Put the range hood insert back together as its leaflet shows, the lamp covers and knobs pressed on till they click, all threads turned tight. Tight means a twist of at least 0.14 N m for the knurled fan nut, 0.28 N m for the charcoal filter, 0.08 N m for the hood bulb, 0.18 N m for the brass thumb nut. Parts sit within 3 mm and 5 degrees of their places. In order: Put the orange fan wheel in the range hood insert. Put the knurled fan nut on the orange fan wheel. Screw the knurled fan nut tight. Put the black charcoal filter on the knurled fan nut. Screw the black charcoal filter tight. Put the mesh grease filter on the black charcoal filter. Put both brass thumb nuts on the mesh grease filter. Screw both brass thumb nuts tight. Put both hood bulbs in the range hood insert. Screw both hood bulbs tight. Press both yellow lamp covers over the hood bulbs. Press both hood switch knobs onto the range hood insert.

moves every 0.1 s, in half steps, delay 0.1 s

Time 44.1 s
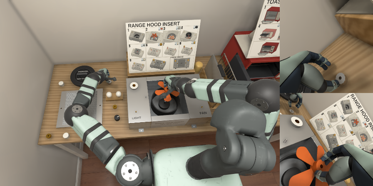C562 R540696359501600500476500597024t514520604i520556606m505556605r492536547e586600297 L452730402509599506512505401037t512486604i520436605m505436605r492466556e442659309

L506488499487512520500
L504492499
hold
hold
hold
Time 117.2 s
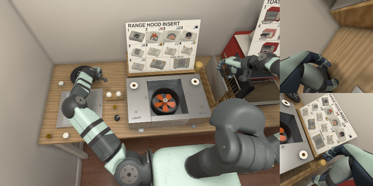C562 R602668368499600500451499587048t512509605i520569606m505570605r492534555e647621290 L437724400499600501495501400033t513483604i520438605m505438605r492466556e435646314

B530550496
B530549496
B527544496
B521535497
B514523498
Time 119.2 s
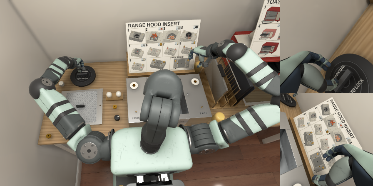C562 R572668383500600500452500588048t512509605i520569606m505570605r492534555e620621302 L407724416500600500500500400033t513483604i520438605m505438605r492466556e407644327

L496492488500490500500
hold
hold
L500500498
hold
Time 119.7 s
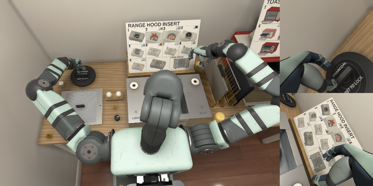C562 R572668383500600500452500588048t512509605i520569606m505570605r492534555e620621302 L406723414500600500506500400033t513483604i520438605m505438605r492466556e407643326

hold
hold
L499498496
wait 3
L502520498
L502540498
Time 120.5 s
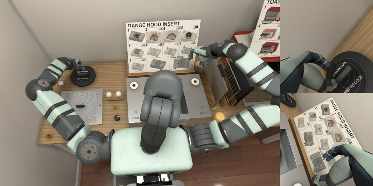C562 R572668383500600500452500588048t512509605i520569606m505570605r492534555e620621302 L406723414500600500506500400033t513483604i520438605m505438605r492466556e406644326

L502548498498500500500
L500542500t500499500i500502500m500502500
L502538500t500495500i500505500m500505500
L502532498
L499518496t500496500i500505500m500505500
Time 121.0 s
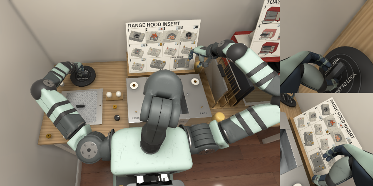C562 R572668383500600500452500588048t512509605i520569606m505570605r492534555e620621302 L406735414500600499506499400027t513481604i520441605m505441605r492466556e407650330

Lt500496500i500505500m500505500
Li500505500m500505500
Lt500496500i500505500m500505500
Lt500496500i500500499m500505500
Lt500496500i500499500m500505500
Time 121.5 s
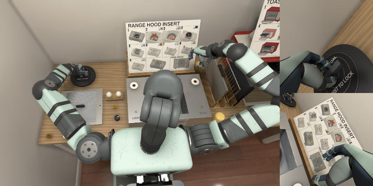C562 R572668383500600500452500588048t512509605i520569606m505570605r492534555e620621302 L406737414500600499506499400015t513476604i520448605m505448605r492466556e407651330

Lt500496500i500498500m500501500
L502498498t500499500m500501499
Lt500495498i500502499m500504498r500500499
Lt501490497i499505499m500507497r500500497
Lt501486495i499507498m500509496
hold
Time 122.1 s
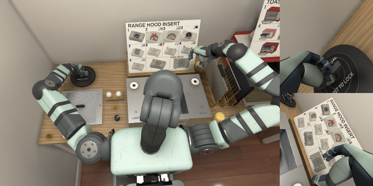C562 R572668383500600500452500588048t512509605i520569606m505570605r492534555e620621302 L406737414500600499506499400010t513472604i520449605m505450605r492466554e407651330

Lr500500498
Lr500500498
Lr500500498
Lr500500498
hold
L500496500r500500498
hold
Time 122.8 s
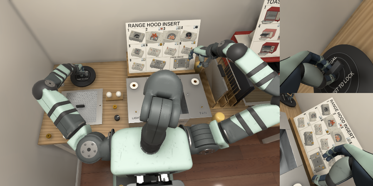C562 R572668383500600500452500588048t512509605i520569606m505570605r492534555e620621302 L406737414500600499506499400009t513472604i520449604m506450605r492466550e407651330

hold
Lr500499498
hold
hold
hold
Lr500499500
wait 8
L507474495
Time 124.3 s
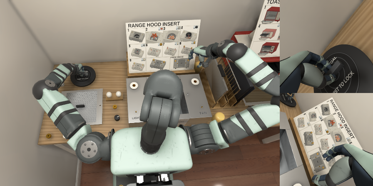C562 R572668383500600500452500588048t512509605i520569606m505570605r492534555e620621302 L406737414500600499506499400009t513472604i520449605m506450605r492464547e407651330

L517450489500502500500
L541428475
L568422459500502500500
L590420452500504500500e499442466
L599426446
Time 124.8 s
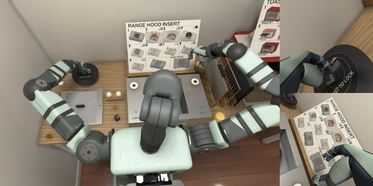C562 R572668383500600500452500588048t512509605i520569606m505570605r492534555e620621301 L419720407500600500504500400009t513472604i520449605m506450605r492464547e406637322

L601432444498504500500
L602434443498506498500
L605436445
L604436443500504500500
L604436443500506500500
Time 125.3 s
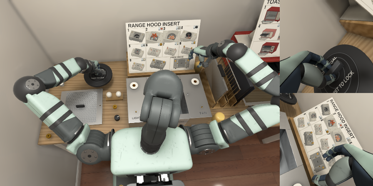C562 R572668383500600500452500588048t512509605i520569606m505570605r492534555e620621302 L446704392500600500500500400009t514471604i520449605m506450605r492464547e412623316

L604438443e545452493
L599442446498504498500
L588448452498504500500
L569458461
L548470470
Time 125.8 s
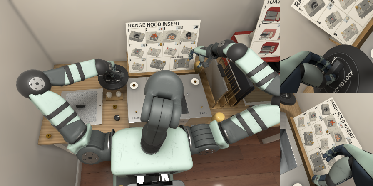C562 R573668383500600500452500588048t512509605i520569606m505570605r492534555e620621302 L470690379499600500496499400009t514471604i520449605m506450605r492464547e424611313

L524484484
L507492493
hold
hold
hold
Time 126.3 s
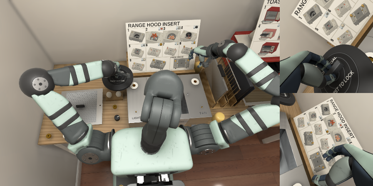C562 R572668383500600500452500588048t512509605i520569606m505570605r492534555e620621302 L473688377499600499496499400009t514471604i520449605m506450605r492464547e426609312

hold
hold
hold
L498500498
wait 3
B498497500
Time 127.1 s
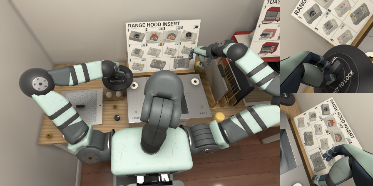C562 R572668383500600500452500588048t512509605i520569606m505570605r492534555e620621302 L473688377499600499496499400009t514471604i520449605m506450605r492464547e426609312

B493488500
L501496496 B485475501
B478462502
B472454502
B470450501
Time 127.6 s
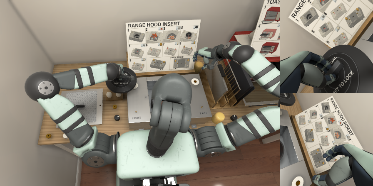C562 R583668377500600500452500588048t512509605i520569606m505570605r492534555e635622294 L483688371500600499497499400009t514471604i520449605m506450605r492464547e441609304

B470450501
B473453501
B478463501
B485474501
B492488501
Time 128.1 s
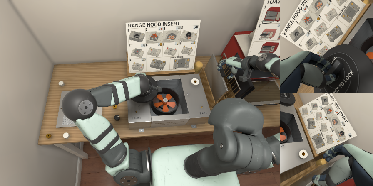C562 R609668365499600500452500587048t512509605i520569606m505570605r492534555e657621284 L509688358499600499497499400009t514471604i520449605m506450605r492464547e463609293

hold
hold
hold
L505496495500502500500
Lt499488496
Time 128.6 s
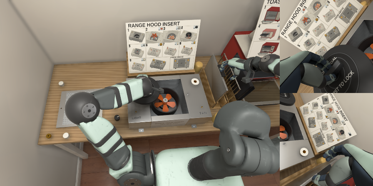C562 R608668365500600500451500587048t512509605i520569606m505570605r492534555e658621283 L509688358500600499497499400009t514471604i520449605m506450605r492464547e463609292

hold
hold
hold
L520504501
L553510500
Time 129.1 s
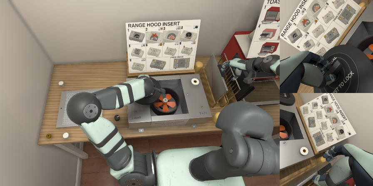C562 R609668364500600500451500587048t512509605i520569606m505570605r492534555e658621283 L510688357500600499497499400009t513472604i520449605m506450605r492464547e465609293

L591518502
L614526504
L616538504
L598546503
L563548500502500498500
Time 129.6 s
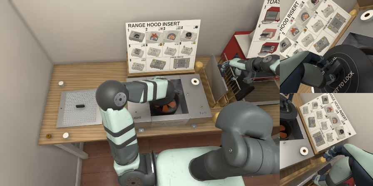C562 R610668364500600500451500587048t512509605i520569606m505570605r492534555e658621283 L536696359499600499496499400009t513472604i520449605m506450605r492464547e490609305

L530542499
L508524499
hold
L497498496
hold
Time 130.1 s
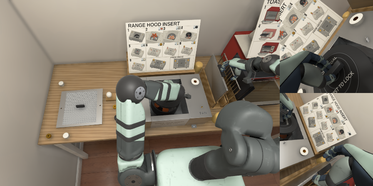C562 R609668364500600500451500587048t512509605i520569606m505570605r492534555e658621283 L542703359500600499497499400009t513472604i520449605m506450605r492464547e495612308

L500500498
L500514498504500501500
L500530498506500501500
L499544496
L499548496e513532530
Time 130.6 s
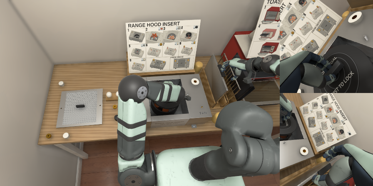C562 R610668364500600500451500587048t512509605i520569606m505570605r492534555e658621283 L543708359500600502496502400009t513472604i520449605m506450605r492464547e498615311

L497544496t501488496i500505498
L498536498
L497526496
L499518496
L497508496
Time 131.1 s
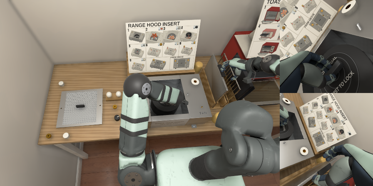C562 R610668364500600500451500587048t512509605i520569606m505570605r492534555e658621283 L543718359500600502496502400009t514472604i520449604m506450605r492464547e500621316

hold
L499502496
hold
L499502496500502500500t500491498i499504499m499506498
L497502496500516500500t500497499i500501499m500502499
L497502496498532500500t500501500i500499500m500499500
